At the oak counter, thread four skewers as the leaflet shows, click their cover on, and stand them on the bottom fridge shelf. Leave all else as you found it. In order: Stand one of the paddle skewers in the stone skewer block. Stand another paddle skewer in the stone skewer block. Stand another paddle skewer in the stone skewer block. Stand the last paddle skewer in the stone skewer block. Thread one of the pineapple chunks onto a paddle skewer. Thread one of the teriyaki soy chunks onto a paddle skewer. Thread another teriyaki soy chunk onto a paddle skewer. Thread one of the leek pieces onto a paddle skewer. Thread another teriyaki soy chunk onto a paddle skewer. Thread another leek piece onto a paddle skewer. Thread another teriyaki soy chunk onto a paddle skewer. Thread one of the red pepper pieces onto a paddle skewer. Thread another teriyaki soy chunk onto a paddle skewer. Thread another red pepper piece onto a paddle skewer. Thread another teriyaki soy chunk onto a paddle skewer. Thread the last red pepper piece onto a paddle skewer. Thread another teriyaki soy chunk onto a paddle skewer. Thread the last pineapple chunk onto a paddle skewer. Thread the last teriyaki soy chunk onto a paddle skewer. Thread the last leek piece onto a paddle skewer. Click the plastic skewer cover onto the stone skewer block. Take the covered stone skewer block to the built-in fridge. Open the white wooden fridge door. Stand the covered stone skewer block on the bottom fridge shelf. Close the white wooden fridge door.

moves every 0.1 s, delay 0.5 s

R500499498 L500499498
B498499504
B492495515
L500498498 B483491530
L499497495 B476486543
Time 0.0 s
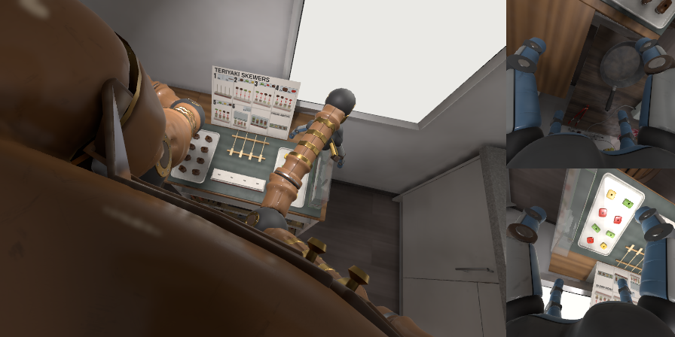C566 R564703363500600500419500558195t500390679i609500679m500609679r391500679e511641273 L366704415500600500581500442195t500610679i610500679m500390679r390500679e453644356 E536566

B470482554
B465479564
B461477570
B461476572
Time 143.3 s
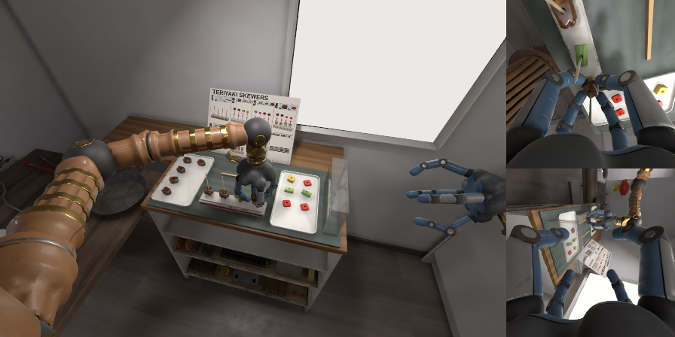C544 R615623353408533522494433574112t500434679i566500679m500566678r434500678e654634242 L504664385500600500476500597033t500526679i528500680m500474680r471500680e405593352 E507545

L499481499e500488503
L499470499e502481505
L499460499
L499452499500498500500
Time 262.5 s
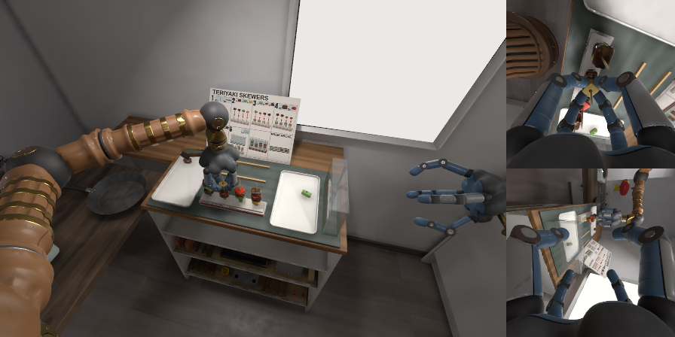C544 R615623353408533522494433574112t500434679i566500679m500566678r434500678e654634242 L474657393499600500424500565023t500521678i520500677m500479678r480500677e383590342 E507545

Lt500508500i509500500m500491500r491500500
Li510500501r490500501
Lt500506500m500493500
Li505500501
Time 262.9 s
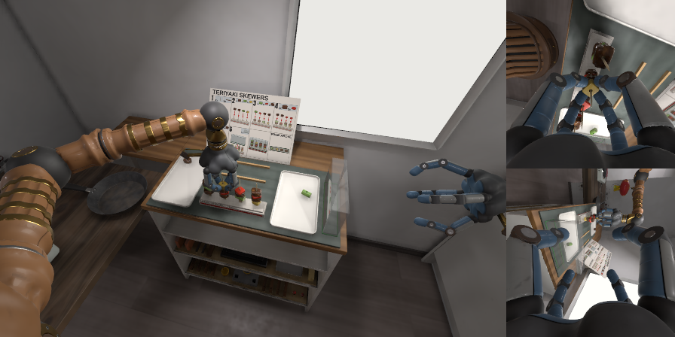C544 R615623353408533522494433574112t500434679i566500679m500566678r434500678e654634243 L474657393499600500424500565026t500523679i521500678m500477679r479500678e383590342 E507545

L499494499r498500501e501495502
L499486499e501490503
L499475499e500487503
L499465499e501484504
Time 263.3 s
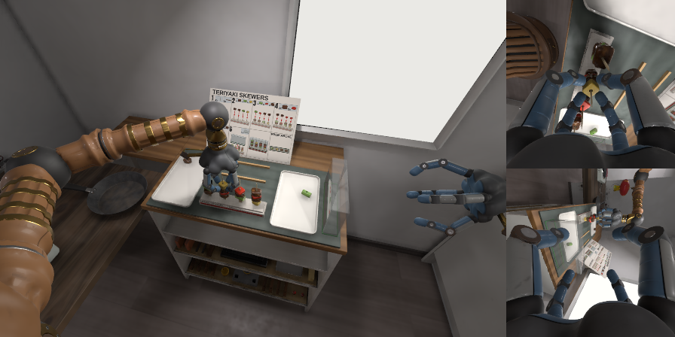C544 R615623353408533522494433574112t500434679i566500679m500566678r434500678e654634242 L474657393499600500424500565042t500531678i530500678m500469678r470500678e383590341 E507545

L496462503e500480504
L490465511500499500500e499479503
L480479521500498500500
L472498531
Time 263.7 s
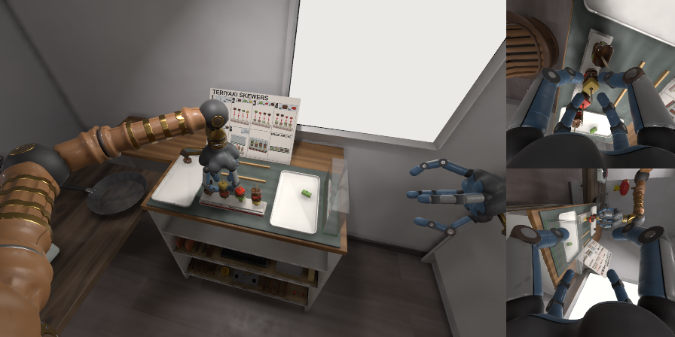C544 R615623353408533522494433574112t500434679i566500679m500566678r434500678e654634242 L474654393499600500424500565046t500532678i533500678m500467678r467500679e383587342 E507545

L466511537500498500500
L465515539500498500500
L465515539500498500500e501503500
L465514538501498500500e503501502
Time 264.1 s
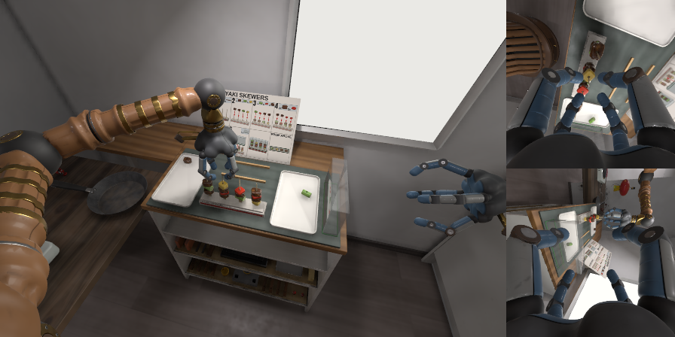C544 R615623353408533522494433574112t500434679i566500679m500566678r434500678e654634243 L472639395499600500424499565046t500533678i533500678m500467678r467500679e382579343 E507545

L465513538e505502503
L466514538501498500500e509503505
L467513537e512503507
L469513536502498501500e514500509
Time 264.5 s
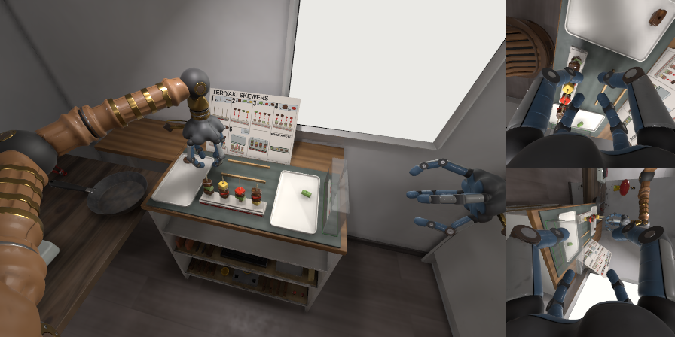C544 R615623353408533522494433574112t500434679i566500679m500566678r434500678e654634242 L459641410500600499422500562046t500533678i533500678m500467678r467500679e381580342 E507545

L471512533
L473510530502499501500
L475511527
L477513524502499501500
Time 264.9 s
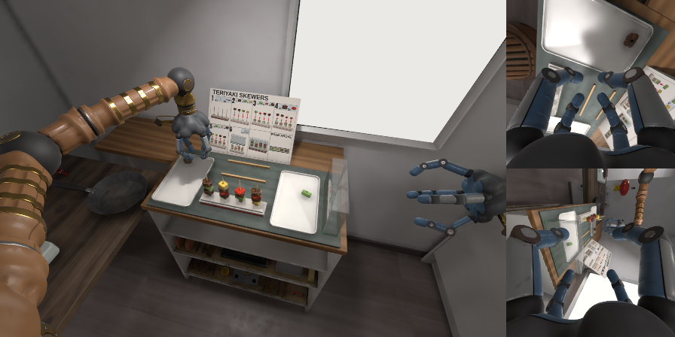C544 R615623353408533522494433574112t500434679i566500679m500566678r434500678e654634242 L444648427501600498420501560046t500533678i533500678m500467678r467500679e383580343 E507545

L483516518502498501500
L490521511
L495524504501499500500
L499523500
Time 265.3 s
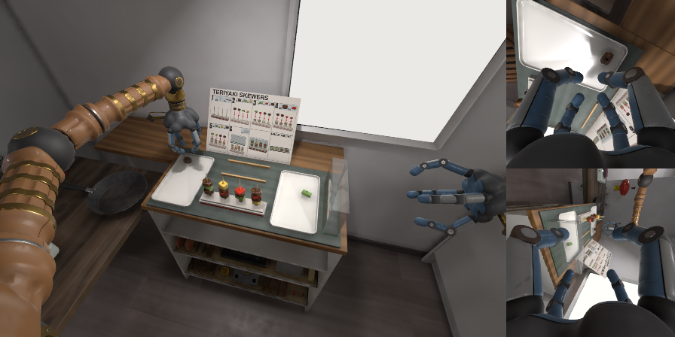C544 R615623353408533522494433574112t500434679i566500679m500566678r434500678e654634242 L432653442500600499419501559046t500533678i533500678m500467678r467500679e389580346 E507545

L500519499
L499517499e508506502
L499513499
L499509499
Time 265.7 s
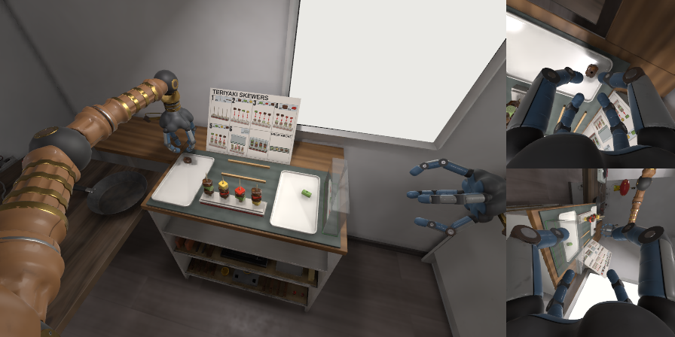C544 R615623353408533522494433574112t500434679i566500679m500566678r434500678e654634242 L424660450500600499418500557046t500533678i533500678m500467678r467500679e395583350 E507545

L500507499
L500504498
hold
hold
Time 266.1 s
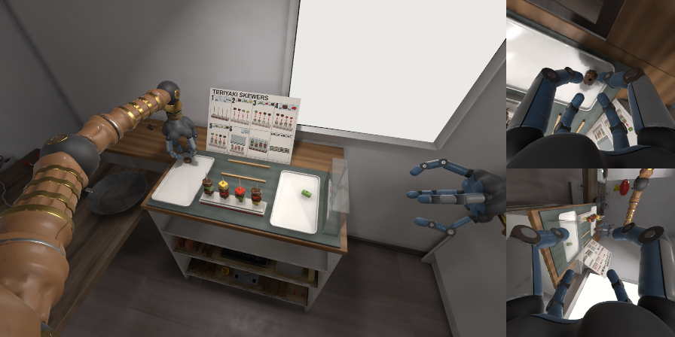C544 R615623353408533522494433574112t500434679i566500679m500566678r434500678e654634242 L424670451500600500418501557046t500533678i533500678m500467678r467500679e397588350 E507545

L499499499
hold
hold
L499503499500502500500
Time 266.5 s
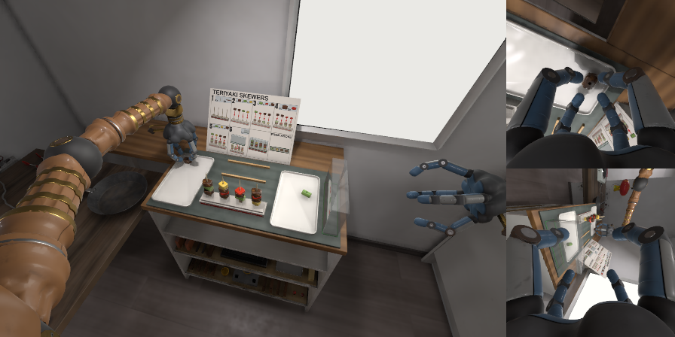C544 R615623353408533522494433574112t500434679i566500679m500566678r434500678e654634242 L424673451500600500418500557046t500533678i533500678m500467678r467500679e398589349 E507545

L499506498500505500500
L500508498500506500500
L499508499500506500500
L499508499500504500500
L500508499501502500500
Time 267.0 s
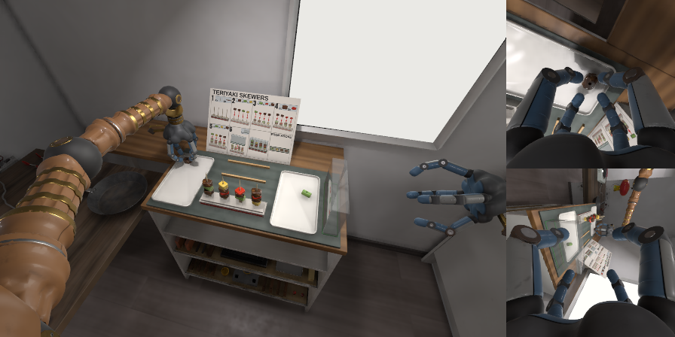C544 R615623353408533522494433574112t500434679i566500679m500566678r434500678e654634242 L424673451500600500418500557046t500533678i533500678m500467678r467500679e398589350 E507545

L500507498
L499505498
L499502499500500500500
hold
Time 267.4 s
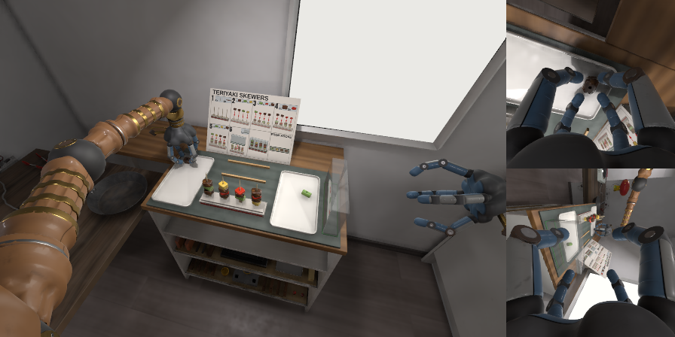C544 R615623353408533522494433574112t500434679i566500679m500566678r434500678e654634242 L424677451500600499423500564046t500533678i533500678m500467678r467500679e399591350 E507545

hold
hold
L499499498t500495501i495500501m500505501r506500500
Lt500490501i490500501m500510501r511500500
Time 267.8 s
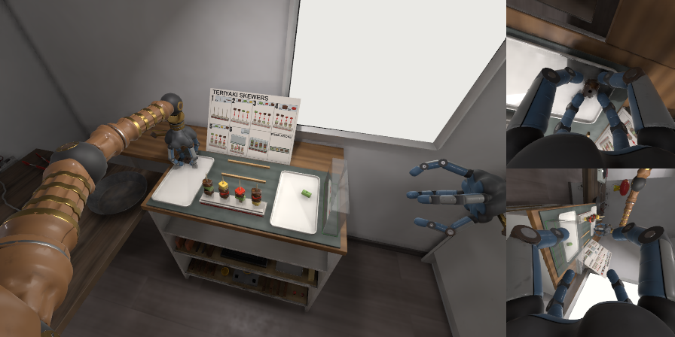C544 R615623353408533522494433574112t500434679i566500679m500566678r434500678e654634242 L424680451500600500424500565046t500533678i533500678m500467678r467500679e399593349 E507545

Lt500489500i488500500m500512500r513500500
Lt500487499i486500499m500514499r513500499
Lt500497498i489500499m500504498r507500499
Lt500494496i495500496m500509495r506500496
Lt500491494i491500493m500514492r510500493
